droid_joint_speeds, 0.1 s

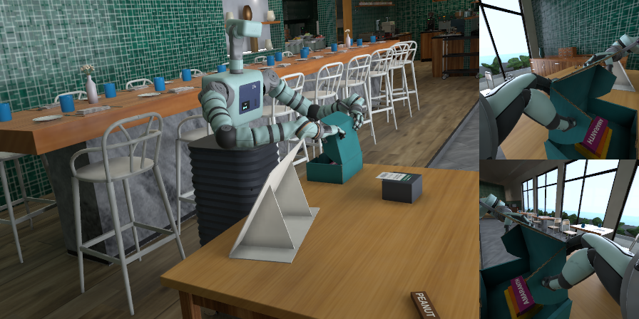R joints 49 52 -42 93 119 -40 10, 539 -91 188, -16 72 -67, 85 45 28, 50, tips 13 8 104, 18 70 105, 4 70 105. L joints 39 37 -17 89 111 -68 17, 542 106 187, -19 -71 -67, -83 48 -28, 50, tips 12 -8 104, 18 -71 105, 4 -70 105. Torso joints 251. Base. Camera 1262 -1847 642, -54 80 -26, 84 54 -10

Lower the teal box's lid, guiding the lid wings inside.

[-0.58, -0.08, 0.33, 0.40, -0.30, 0.40, -0.78, 0.39, 0.000, 0.000, 0.000, 0.000, 0.000, 0.000, 0.000, 0.000, 0.000, -0.51, -0.20, 0.27, 0.39, -0.15, 0.29, -0.81, 0.39, 0.000, 0.000, 0.000, 0.000, 0.000, 0.000, 0.000, 0.000, 0.000, 0.000, 0.000, 0.000, 0.00]
